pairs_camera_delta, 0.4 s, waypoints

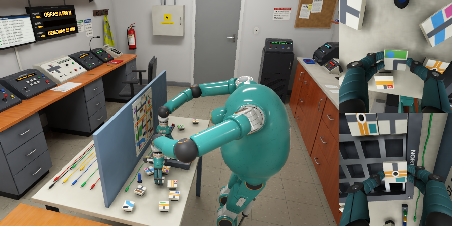R -37 205 1573, -1 90 43, -96 -12 24, 44, tips 0 -31 145, 12 30 146, -12 30 146. L -52 352 1303, 2 91 41, 10 -41 91, 44, tips 0 31 145, 12 -30 147, -12 -30 147. Base. Camera 910, -1 -90 -43

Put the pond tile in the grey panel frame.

R: position x=+0 y=+1 z=+0 rotation rx=-0.2 ry=+0.1 rz=-0.3 grip=+6 thumb thumb_x=+0 thumb_y=-3 thumb_z=+0 index index_x=+0 index_y=+3 index_z=+0 middle middle_x=+0 middle_y=+3 middle_z=+0 | L: position x=+10 y=-55 z=+5 rotation rx=-0.1 ry=-10.1 rz=-4.7 grip=-15 thumb thumb_x=+0 thumb_y=-14 thumb_z=-4 index index_x=+0 index_y=+11 index_z=-2 middle middle_x=+0 middle_y=+11 middle_z=-2 | base forward=+0 left=+0 turn_left=+0.0
